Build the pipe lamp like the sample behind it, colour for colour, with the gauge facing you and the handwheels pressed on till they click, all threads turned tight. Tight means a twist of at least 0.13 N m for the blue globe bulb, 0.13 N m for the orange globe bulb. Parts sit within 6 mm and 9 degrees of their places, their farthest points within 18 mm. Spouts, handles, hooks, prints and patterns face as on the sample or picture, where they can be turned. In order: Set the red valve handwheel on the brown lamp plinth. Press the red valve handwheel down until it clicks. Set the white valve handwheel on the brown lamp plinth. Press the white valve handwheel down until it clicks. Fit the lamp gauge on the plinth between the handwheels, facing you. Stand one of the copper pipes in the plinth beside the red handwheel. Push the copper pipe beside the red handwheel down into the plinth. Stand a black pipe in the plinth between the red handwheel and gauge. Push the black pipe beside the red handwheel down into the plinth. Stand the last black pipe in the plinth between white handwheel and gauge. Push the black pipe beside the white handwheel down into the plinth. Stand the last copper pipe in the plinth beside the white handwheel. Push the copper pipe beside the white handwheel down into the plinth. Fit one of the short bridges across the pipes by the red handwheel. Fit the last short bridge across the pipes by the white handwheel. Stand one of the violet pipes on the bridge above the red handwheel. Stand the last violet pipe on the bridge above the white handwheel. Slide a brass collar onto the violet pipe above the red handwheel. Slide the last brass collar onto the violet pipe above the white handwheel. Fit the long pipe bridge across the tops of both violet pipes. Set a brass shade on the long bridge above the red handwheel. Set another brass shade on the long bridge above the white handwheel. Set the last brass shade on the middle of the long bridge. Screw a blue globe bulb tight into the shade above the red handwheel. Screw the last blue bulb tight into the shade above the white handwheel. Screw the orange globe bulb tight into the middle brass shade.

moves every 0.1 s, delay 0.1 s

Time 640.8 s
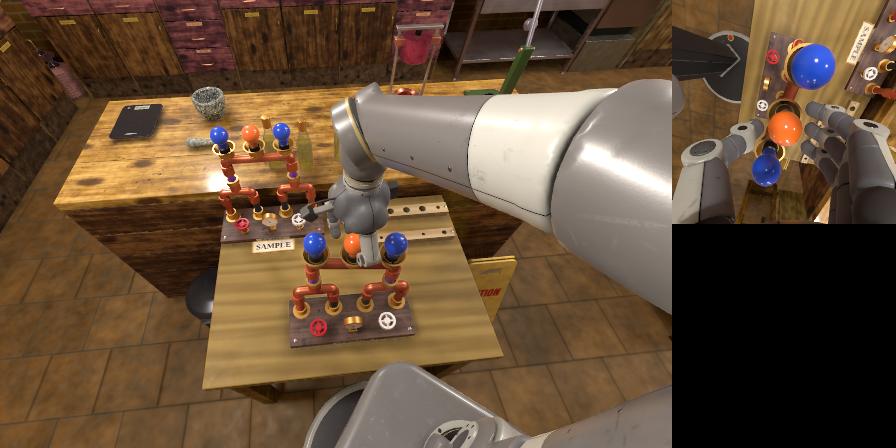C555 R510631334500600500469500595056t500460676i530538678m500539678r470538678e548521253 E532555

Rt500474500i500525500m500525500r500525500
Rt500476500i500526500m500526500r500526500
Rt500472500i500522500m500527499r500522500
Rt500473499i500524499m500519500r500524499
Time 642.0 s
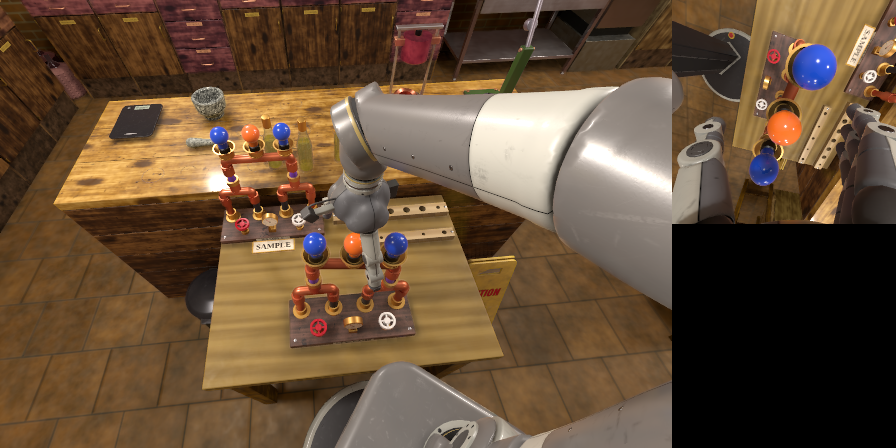C555 R510631335500600500465500594152t500407676i530591678m500591678r470591678e548521253 E532555

R502501504500477500500e511501508
R503501504500474500500e513502509
R504501504500477500500
R503501504500481500500
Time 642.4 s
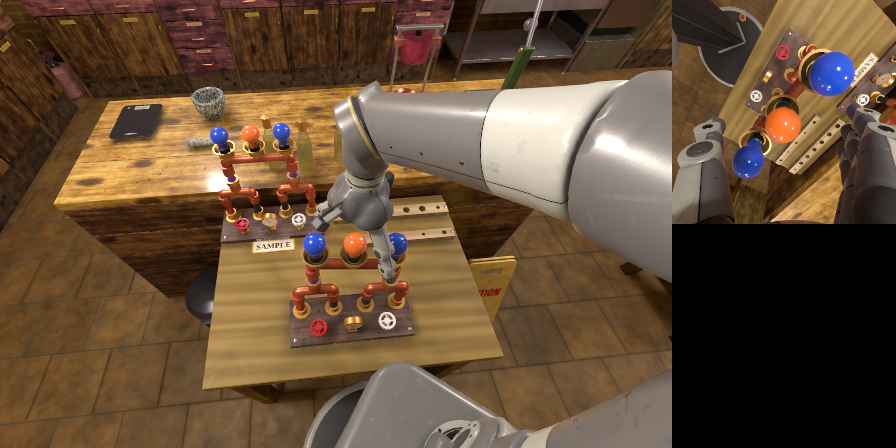C555 R511632336500600500433500574152t500407676i530591678m500590678r470591678e554522257 E532555

R501500503500487500500
R500500501500492500500
R500500500501494500500
R500500500501494500500
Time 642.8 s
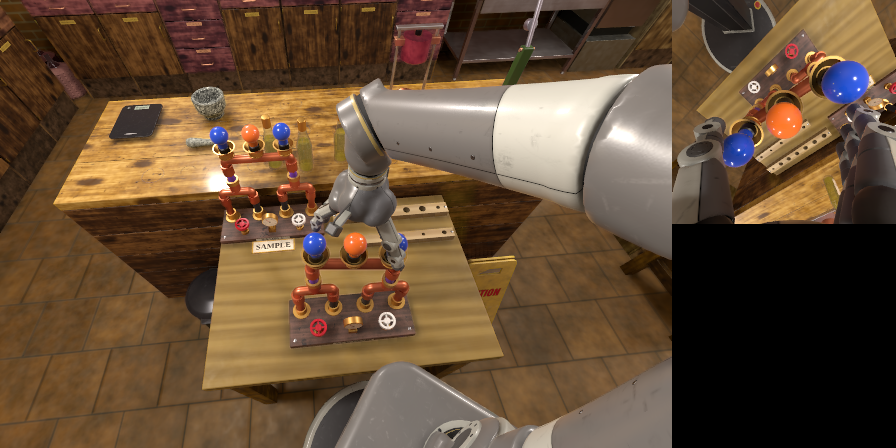C555 R512632337500600500421500561152t500407676i530591678m500590678r470591678e556522259 E532555

R500500500500494500500
R500500501500494500500
R500500501500494500500
R499500500500493500500
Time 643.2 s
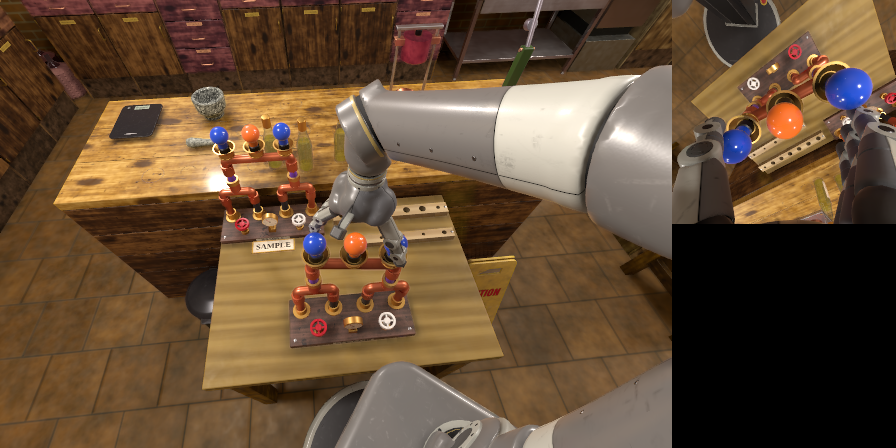C555 R511632338500600500415500553152t500407676i530591678m500590678r470591678e556522259 E532555

R499500500500493500500
R499499500500494500500
hold
R500500500
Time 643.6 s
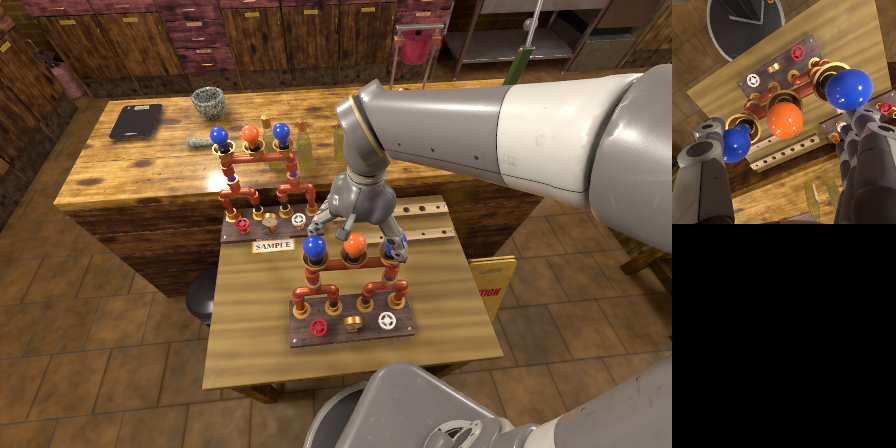C555 R511632338500600500410500544152t500407676i530591678m500590678r470591678e557523260 E532555

R501500500500502500500
R501500500500504500500t500501500i500499500
R501500499500505500500
R500499499500506500500
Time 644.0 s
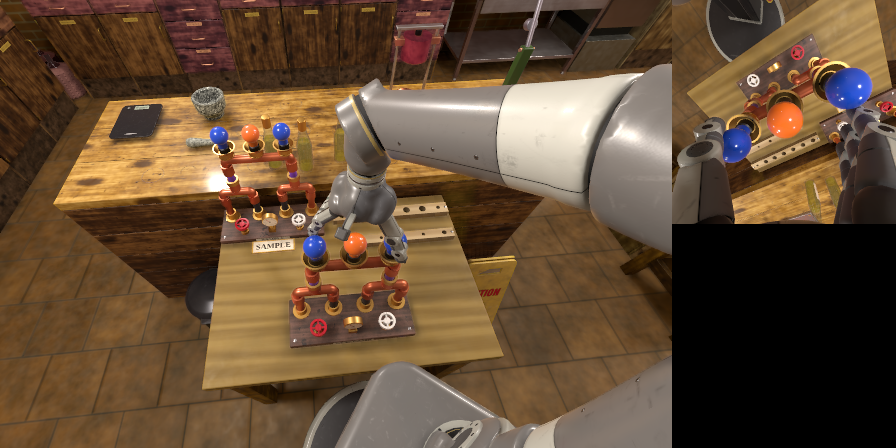C555 R511632338500600500412500547152t500407676i530591678m500590678r470591678e557523260 E532555

R500494500t500499500
R500488500
R501477499
R501468499
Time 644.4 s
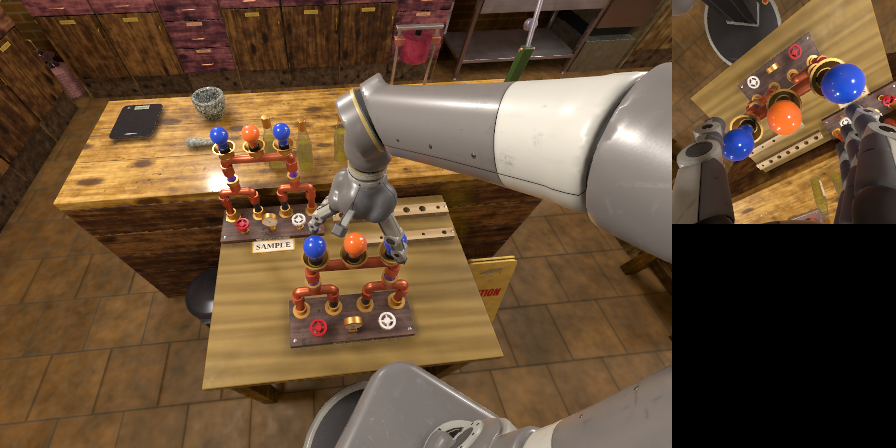C555 R511629338500600501414499552152t500407676i530590678m500590678r470591678e554522257 E532555

R501467499
R501470499e467501481
R502471500e485501489
R517474501e488501491
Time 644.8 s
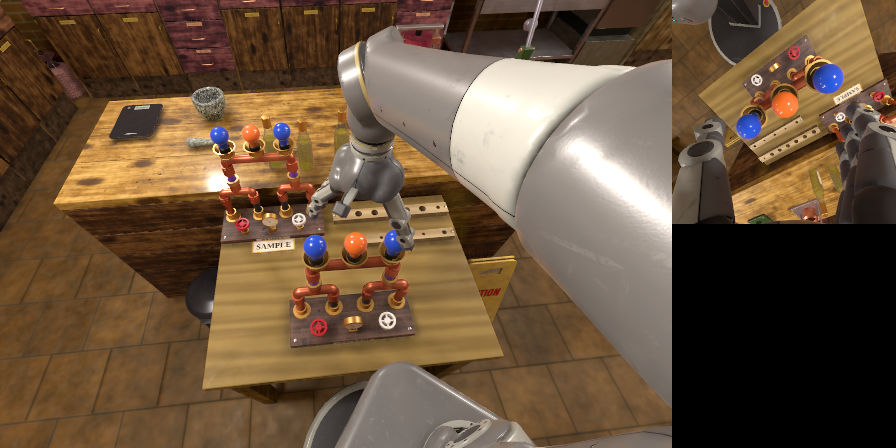C555 R512613338500600501414499551152t500407676i530590678m500590678r470591678e536521244 E532555

R533479502e491501493
R542487503e497501497
R547493505e503500502
R546497505e506499505
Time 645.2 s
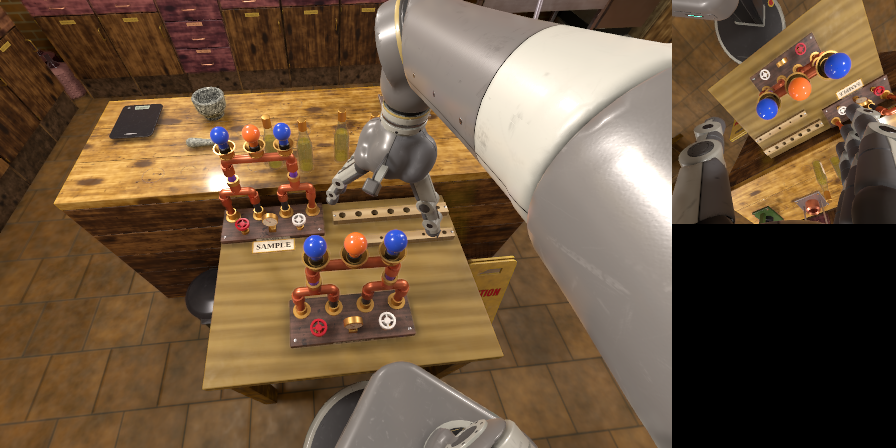C555 R527605339499600501414499551152t500407676i530590678m500590678r470591678e533521241 E532555

R541497504e507499505
R530498502
R519499502
R509499501
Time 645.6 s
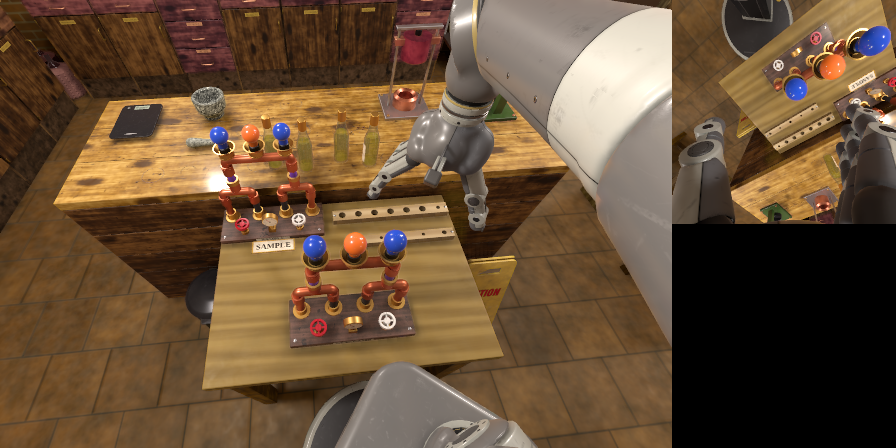C555 R542604340499600500414499552152t500407676i530590678m500590678r470591678e535521243 E532555

R503499500
hold
hold
hold
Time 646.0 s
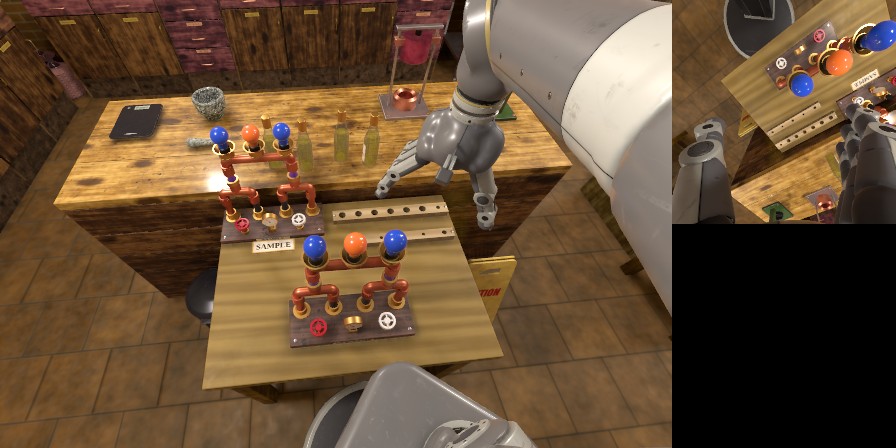C555 R544604341500600500414499552152t500407676i530590678m500590678r470591678e536521243 E532555

hold
hold
hold
hold
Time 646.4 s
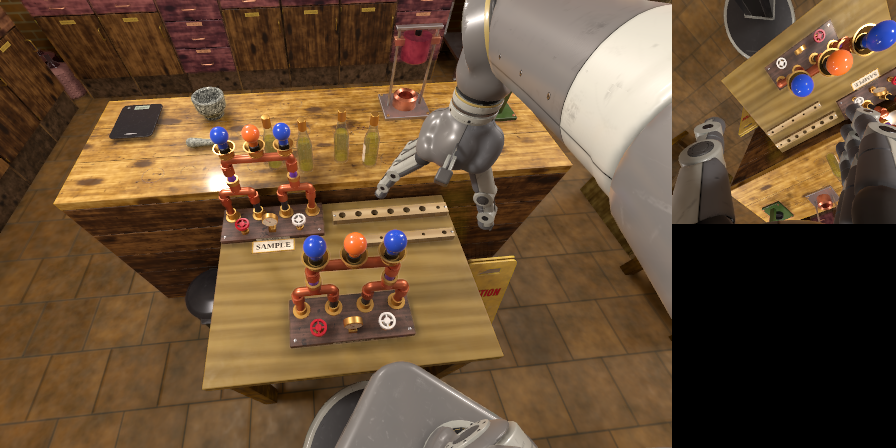C555 R544604341500600500414500552152t500407676i530590678m500590678r470591678e536521243 E532555

hold
hold
hold
hold
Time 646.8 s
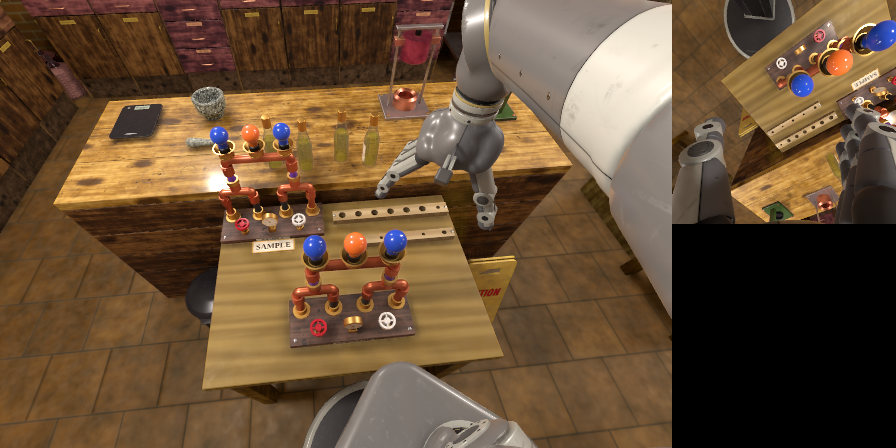C555 R544604341500600500414500552152t500407676i530590678m500590678r470591678e536521243 E532555

done
